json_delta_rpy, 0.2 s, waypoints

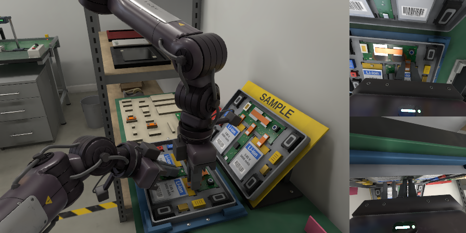R 471 55 17, 77 26 -58, -30 95 3, 2. L 510 8 15, 0 0 -100, 0 -100 0, 13. Base. Camera 358 -368 399, 24 85 -47, 96 -28 0

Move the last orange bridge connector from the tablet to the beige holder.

{"right": {"position": {"x": -3.4, "y": -2.5, "z": -21.0}, "rotation": {"roll": -2.1, "pitch": 1.9, "yaw": 0.2}, "grip": 0.06}, "left": {"position": {"x": 1.2, "y": 0.3, "z": 19.0}, "rotation": {"roll": 0.0, "pitch": 0.1, "yaw": 0.0}, "grip": 0.00}, "base": {"forward": -0.1, "left": 0.1, "turn_left": 0.0}}
